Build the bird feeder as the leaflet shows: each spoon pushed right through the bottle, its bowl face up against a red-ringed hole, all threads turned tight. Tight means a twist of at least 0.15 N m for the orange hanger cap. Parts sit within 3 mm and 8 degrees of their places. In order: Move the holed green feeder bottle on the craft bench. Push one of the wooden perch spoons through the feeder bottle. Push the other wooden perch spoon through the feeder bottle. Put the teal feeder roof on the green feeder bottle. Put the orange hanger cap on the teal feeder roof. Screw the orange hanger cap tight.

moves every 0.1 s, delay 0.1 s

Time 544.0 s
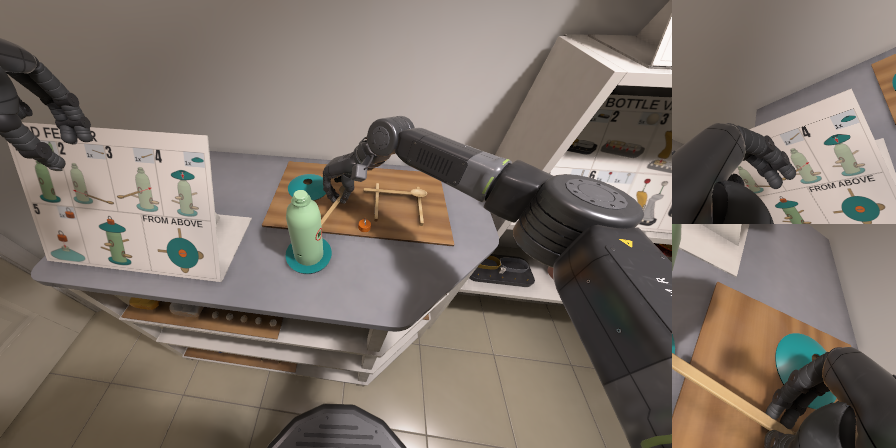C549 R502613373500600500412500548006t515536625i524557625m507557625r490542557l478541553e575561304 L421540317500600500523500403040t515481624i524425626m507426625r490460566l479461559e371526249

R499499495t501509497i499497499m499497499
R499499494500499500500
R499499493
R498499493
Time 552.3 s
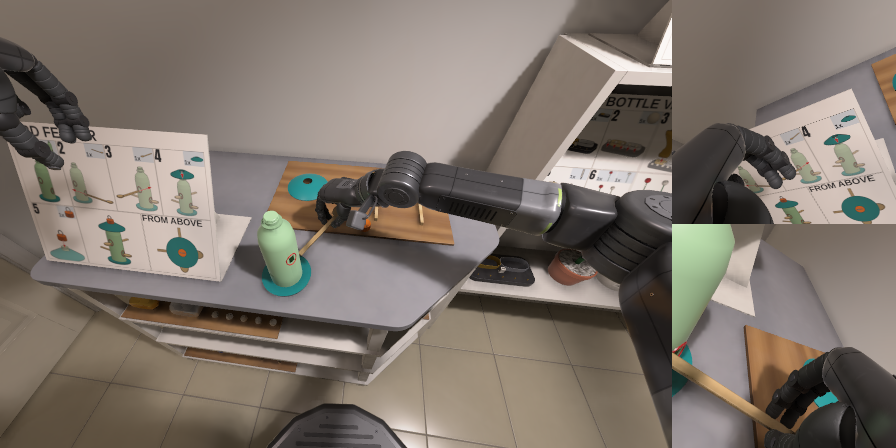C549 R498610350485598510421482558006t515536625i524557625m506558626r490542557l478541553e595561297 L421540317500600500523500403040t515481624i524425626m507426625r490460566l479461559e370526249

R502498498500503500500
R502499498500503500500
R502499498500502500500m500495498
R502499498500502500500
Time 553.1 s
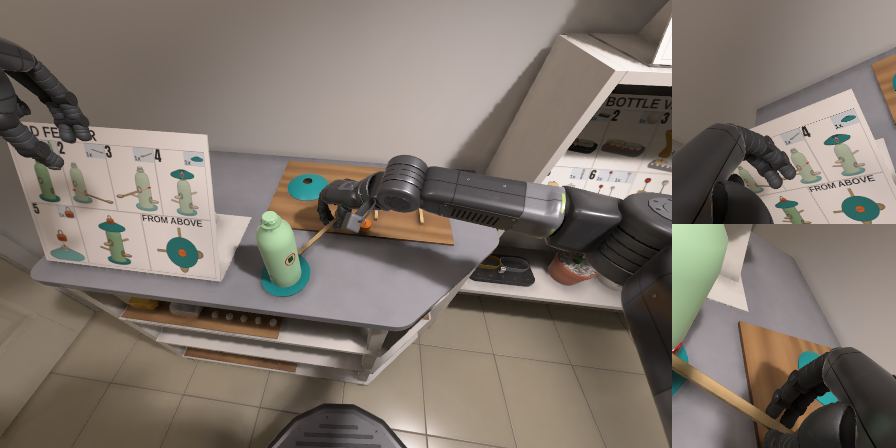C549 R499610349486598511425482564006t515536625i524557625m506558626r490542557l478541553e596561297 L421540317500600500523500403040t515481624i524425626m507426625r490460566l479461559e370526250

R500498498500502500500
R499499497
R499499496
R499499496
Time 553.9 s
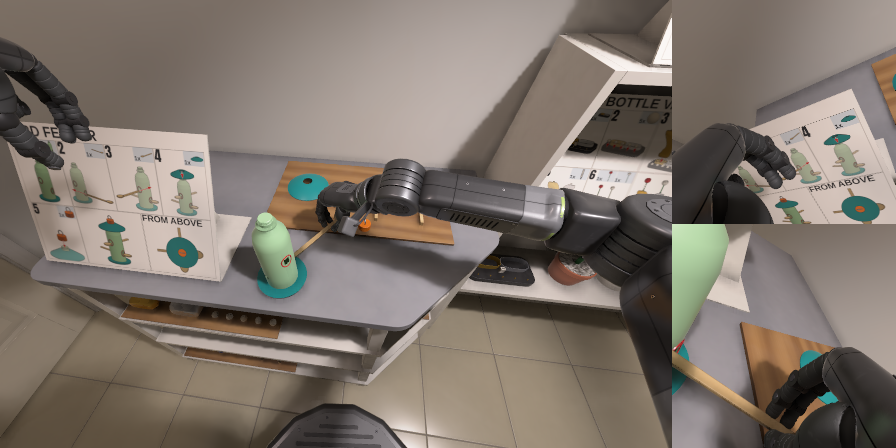C549 R498610347486598511426483565006t515536625i524557625m506557626r490542557l478541553e595562297 L421540317500600500523500403040t515481624i524425626m507426625r490460566l479461559e370526250

R499499496
R499499497
R499499496
R498498497
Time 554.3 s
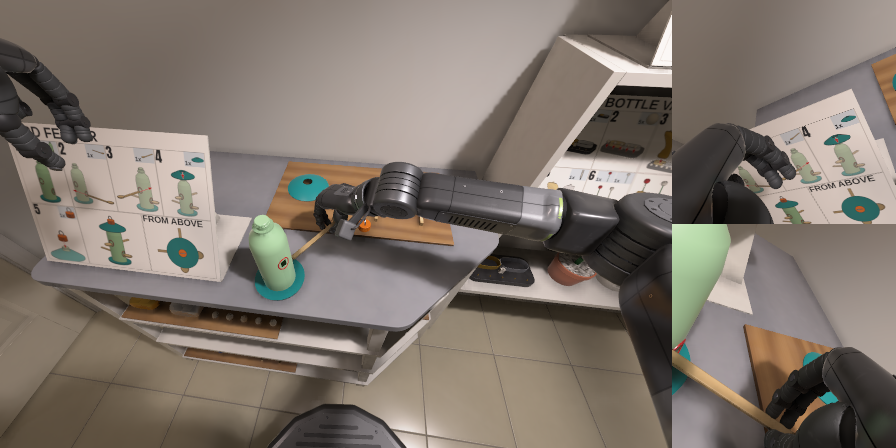C549 R497610346486598511426483565006t515536625i524557625m506557626r490542557l478541553e595562297 L421540317500600500523500403040t515481624i524425626m507426625r490460566l479461559e370526250

R498499496
R498499496
R498499496
R498498496
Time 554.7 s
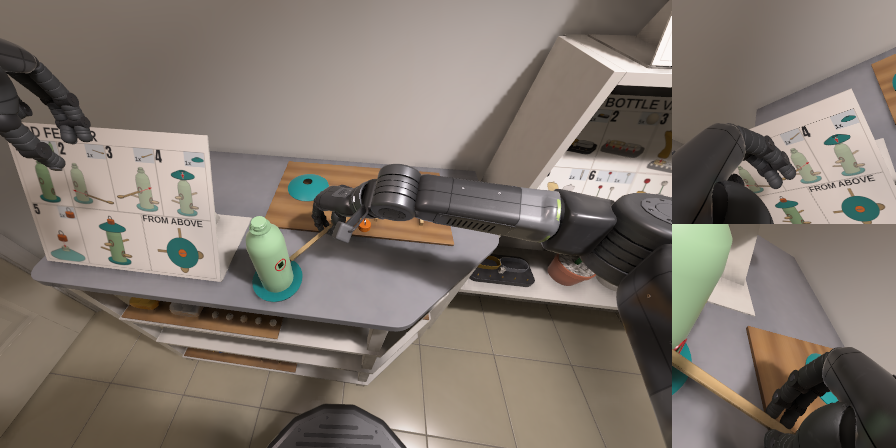C549 R496610345486598511426483565006t515536625i524557625m506557626r490542557l478541553e595562297 L421540317500600500523500403040t515481624i524425626m507426625r490460566l479461559e370526250

R498499496
R499499496
R499499497
R499499497
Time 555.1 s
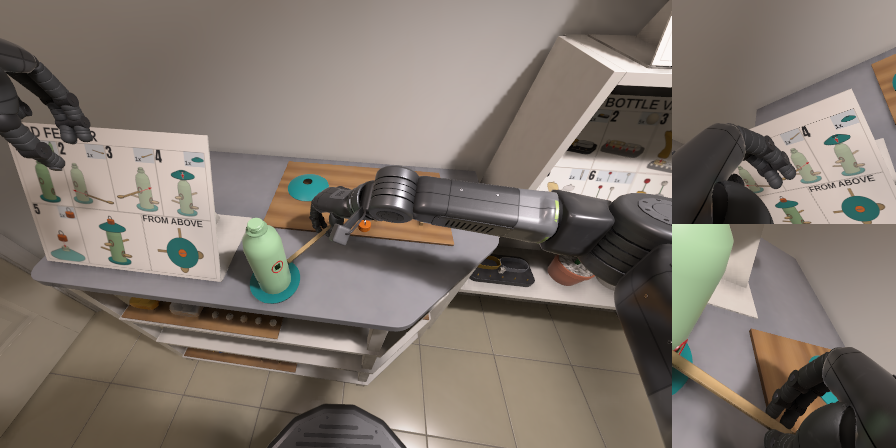C549 R495610343486598511426483565006t515536625i524557625m506557626r490542557l478541553e594562297 L421540317500600500523500403040t515481624i524425626m507426625r490460566l479461559e370526250

R498499496
R498499496
R498499496
R499499496
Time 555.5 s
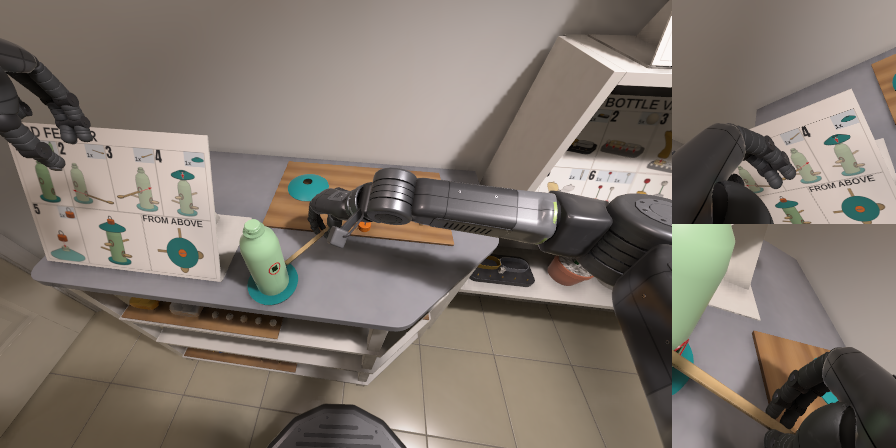C549 R494610343486598511426483565006t515536625i524557625m506557626r490542557l478541553e594562298 L421540317500600500523500403040t515481624i524425626m507426625r490460566l479461559e370526250

R499499496
R498499497
R498499497
R499498496
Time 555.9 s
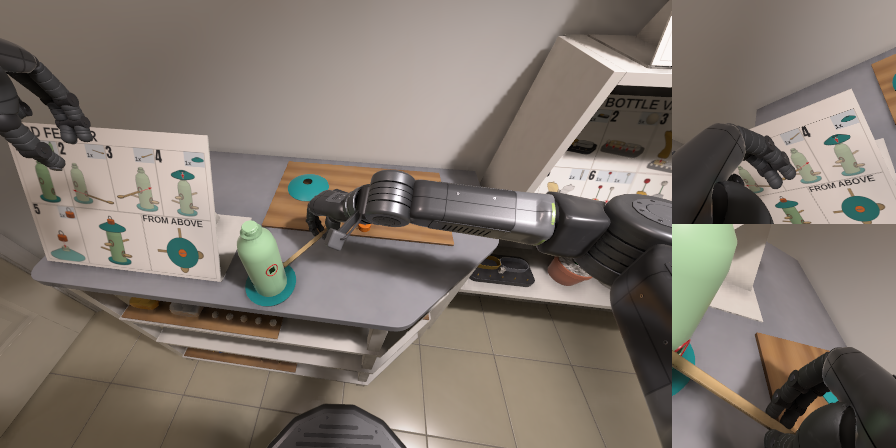C549 R493610341486598511426483565006t515536625i524557625m506557626r490542557l478541553e593563298 L421540317500600500523500403040t515481624i524425626m507426625r490460566l479461559e370526250

R499498496
R499499496
R498499497
R498499497
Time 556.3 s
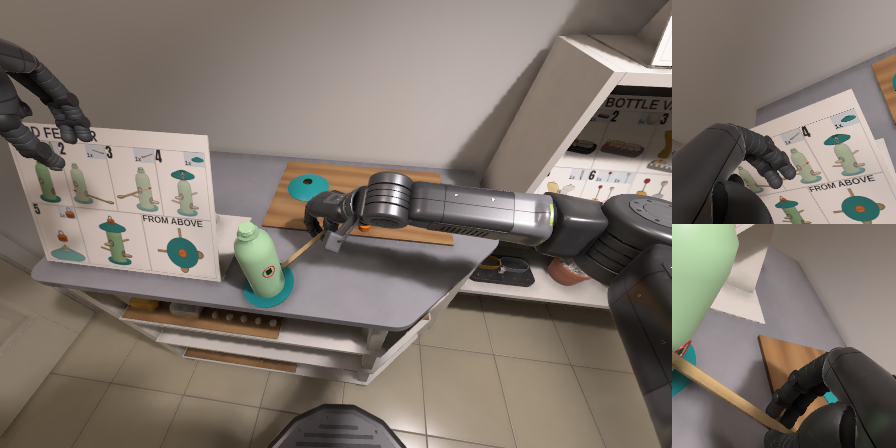C549 R492610340486598511426483565006t515536625i524557625m506557626r490542557l478541553e593563298 L421540317500600500523500403040t515481624i524425626m507426625r490460566l479461559e370526250

R498499496
R499499496
R498499496
R498499496
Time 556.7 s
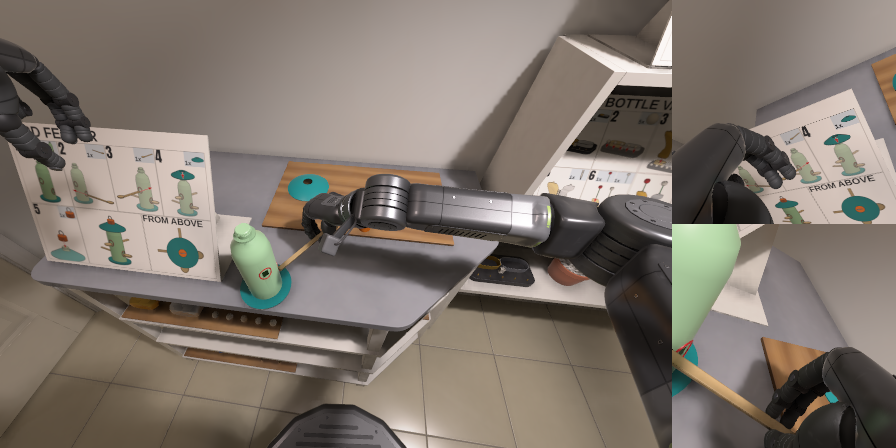C549 R491610339486598511426483565006t515536625i524557625m506557626r490542557l478541553e592563298 L421540317500600500523500403040t515481624i524425626m507426625r490460566l479461559e370526250

R498499495
hold
hold
hold
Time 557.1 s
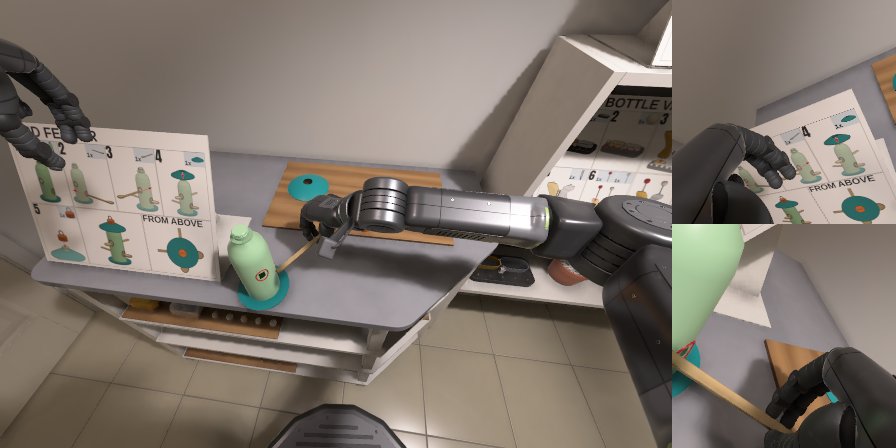C549 R490610338486598511426483565006t515536625i524557625m506557626r490542557l478541553e592564298 L421540317500600500523500403040t515481624i524425626m507426625r490460566l479461559e370526250

hold
R498499497
R497499495
hold
R500498498
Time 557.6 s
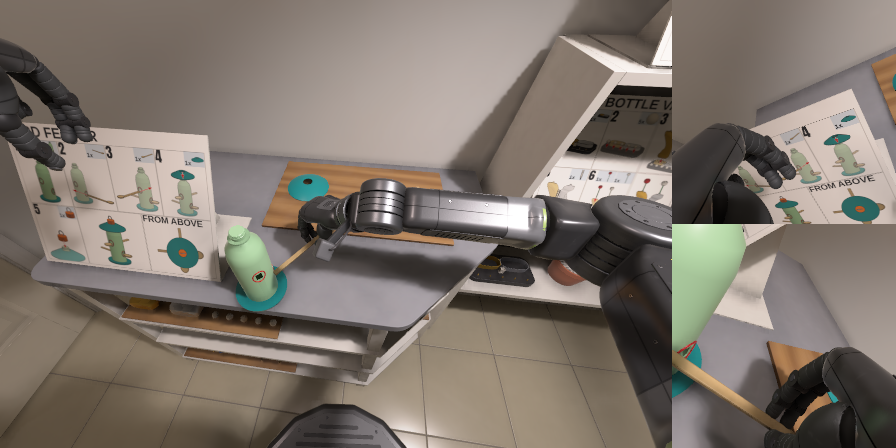C549 R489610337486598511426483565006t515536625i524557625m506557626r490542557l478541553e591564299 L421540317500600500523500403040t515481624i524425626m507426625r490460566l479461559e371526250

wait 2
R499499498
R497499497
R496499495
R496499495
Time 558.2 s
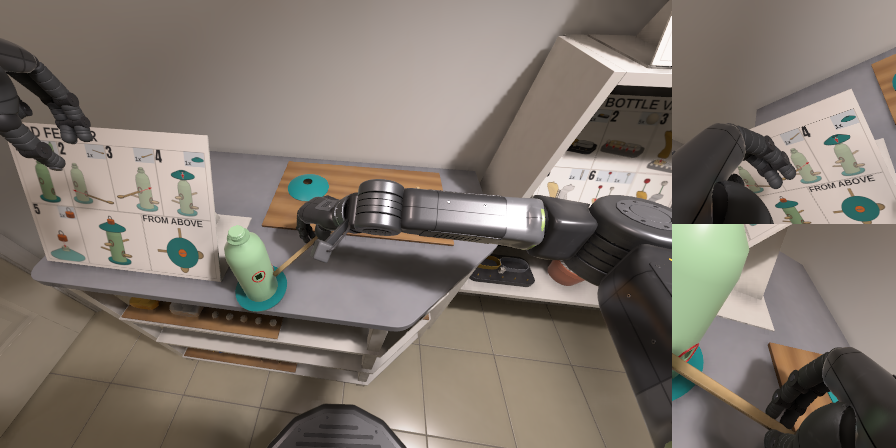C549 R488610336486598511426483565006t515536625i524557625m506557626r490542557l478541553e590564299 L421540317500600500523500403040t515481624i524425626m507426625r490460566l479461559e370526250

R496499495
R496499496
R496498496
R496499496
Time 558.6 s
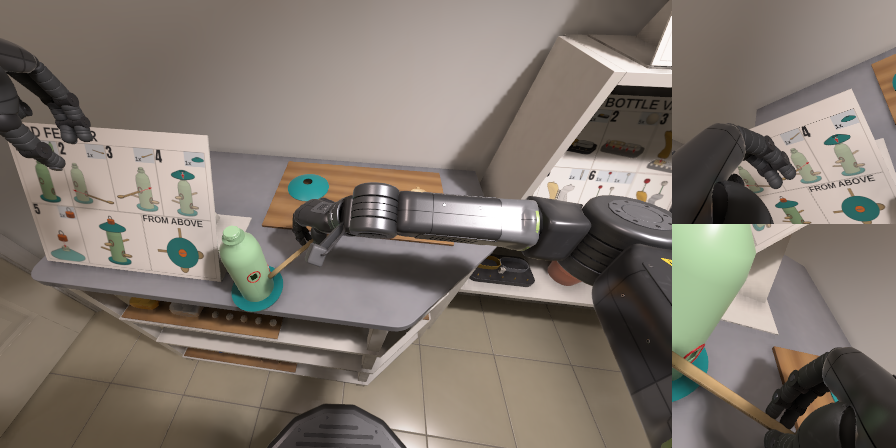C549 R486610335486598511426483565006t515536625i524557625m506557626r490542557l478541553e589565300 L421540317500600500523500403040t515481624i524425626m507426625r490460566l479461559e371526250

R496499495e496497503
R496499495
R496498496
R496499496
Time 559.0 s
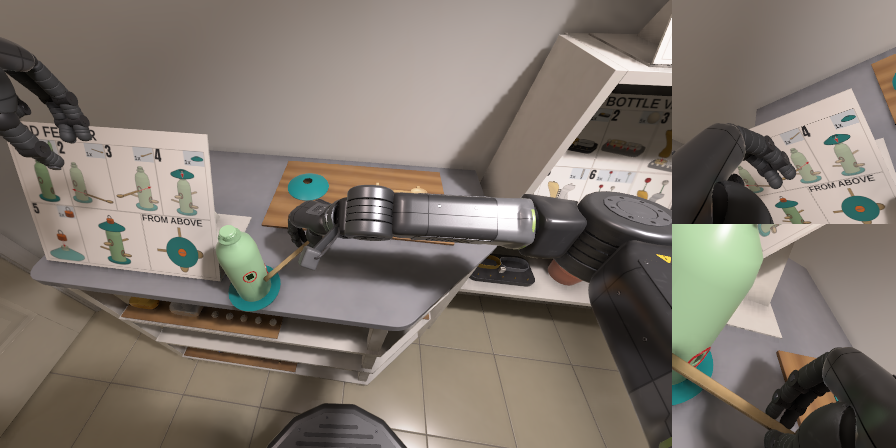C549 R484610333486598511426483565006t515536625i524557625m506557626r490542557l478541553e587564300 L421540317500600500523500403040t515481624i524425626m507426625r490460566l479461559e371526250

R496499495
R496499495
R497499496t500508497i499498499m499495497
R497499496
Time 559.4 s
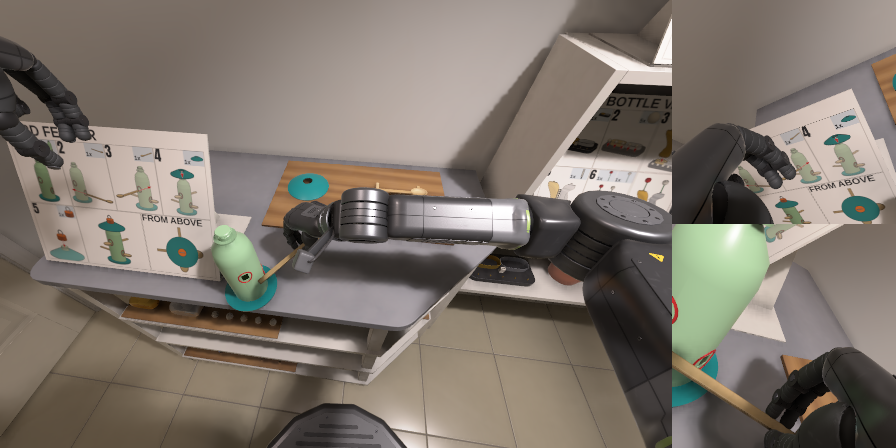C549 R482610331486598511426483565006t515536625i524557625m506557626r490542557l478541553e585564301 L421539317500600500523500403040t515481624i524425626m507426625r490460566l479461559e371526250

R496499495
R496499495
hold
hold
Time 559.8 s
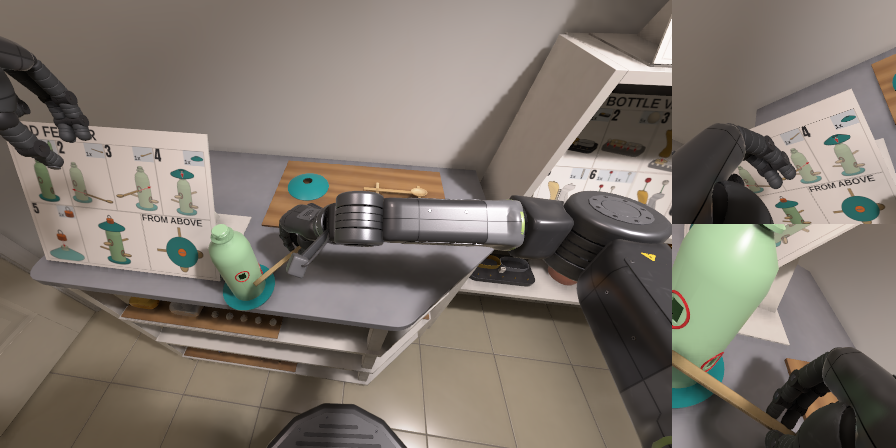C549 R480610330487599511426483565006t515536624i524558625m506557625r490542557l478541553e584565301 L421539317500600500523500403040t515481624i524425626m507426625r490460566l479461559e371526250

hold
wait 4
R501499499500501500500
R501499498500502500500
R501499497500503500500
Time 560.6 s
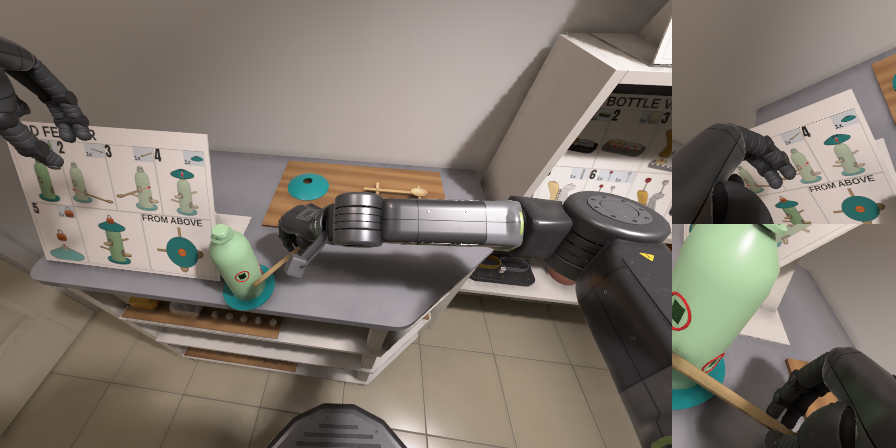C549 R480610330487599511427483566006t515536624i524558625m506557625r490542557l478541553e584565301 L421539317500600500523500403040t515481624i524425626m507426625r490460566l479461559e371526250

R501499497500503500500
hold
R501498498500502500500
R501498498500503500500
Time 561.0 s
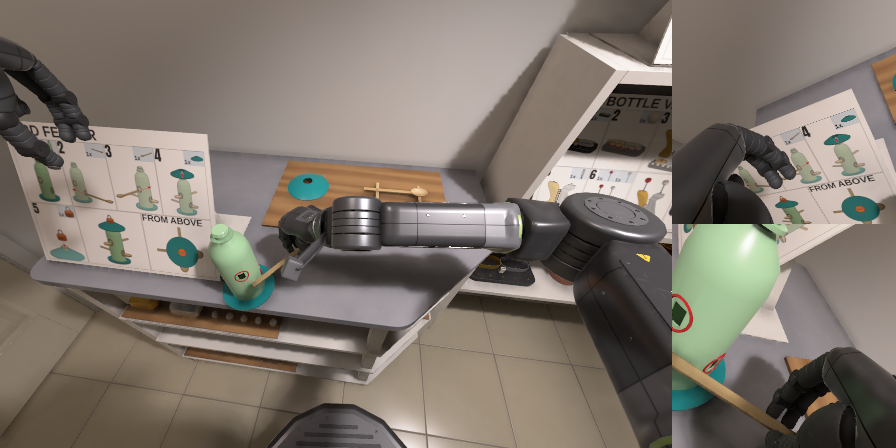C549 R480610329487599511429483568006t515536624i524558625m506557625r490542557l478541553e584565301 L421539317500600500523500403040t515481624i524425626m507426625r490460566l479461559e371526250

R501499497500503500500
R501499497500502500500
R501499497500502500500
R501499498500503500500
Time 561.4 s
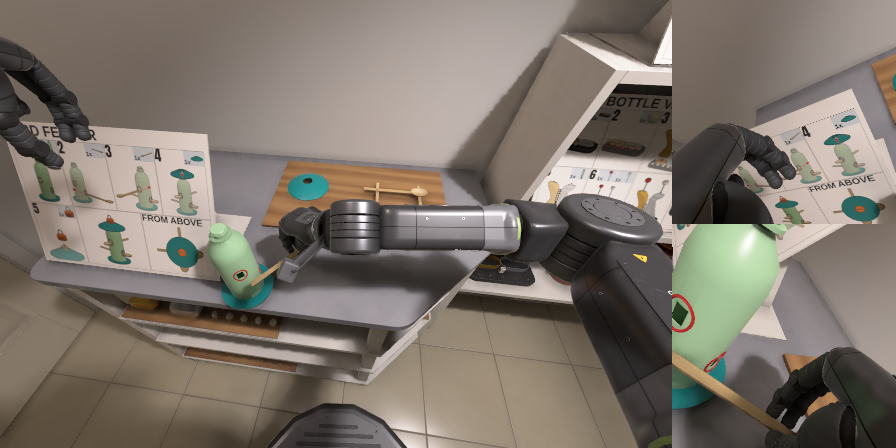C549 R481610328488599511432483571006t515536624i524558625m506557625r490542557l478541553e583566301 L421539317500600500523500403040t515481624i524425626m507426625r490460566l479461559e371526250

R501499498500503500500
R501499497
R500499497500502500500
R500499497500503500500
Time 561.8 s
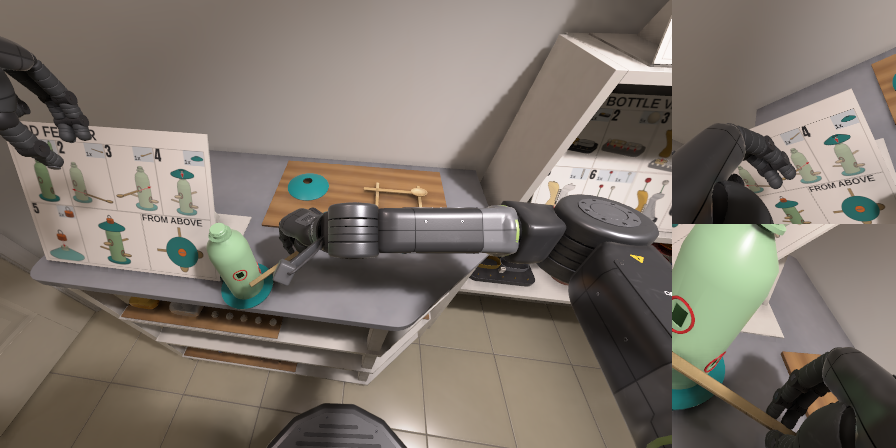C549 R481610328488599512434483573006t515536624i524558625m506557625r490542557l478541553e583566302 L421539317500600500523500403040t515481624i524425626m507426625r490460566l479461559e371526250

R501499498500503500500
R501498498500502500500
R501498498500502500500
R501499497500503500500
